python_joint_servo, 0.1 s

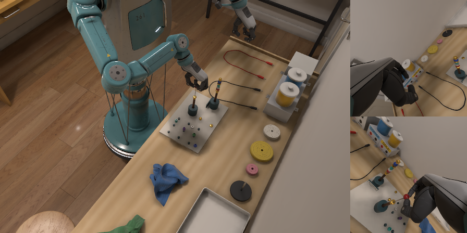R joints 67 23 -86 113 28 -90 74, 439 -42 184, 2 -11 -99, 98 20 0, 2, tips 18 34 106, 18 57 108, 7 44 67. L joints 82 60 -76 127 53 -81 67, 459 231 304, 0 0 -100, -100 0 0, 12, tips 17 -28 107, 18 -66 108, 6 -43 74. Torso joints 401. Base. Camera 891 -759 1133, -36 47 -81, 75 66 5
right.servo_j([1.174, 0.409, -1.501, 1.980, 0.486, -1.566, 1.286])
right.gripper.move(0.002)
right.move_thumb(0.018, 0.034, 0.106)
right.move_index(0.018, 0.057, 0.108)
right.move_middle(0.007, 0.044, 0.067)
left.servo_j([1.423, 1.045, -1.334, 2.213, 0.928, -1.413, 1.169])
left.gripper.move(0.012)
left.move_thumb(0.017, -0.028, 0.107)
left.move_index(0.018, -0.066, 0.108)
left.move_middle(0.006, -0.043, 0.074)
torso.move(0.401)
base.move(0.000, 0.000, 0.000)

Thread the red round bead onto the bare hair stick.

right.servo_j([1.142, 0.408, -1.520, 1.952, 0.446, -1.532, 1.290])
right.gripper.move(0.000)
right.move_thumb(0.018, 0.035, 0.106)
right.move_index(0.019, 0.055, 0.107)
left.move_thumb(0.017, -0.027, 0.106)
left.move_index(0.018, -0.066, 0.107)
left.move_middle(0.006, -0.043, 0.075)
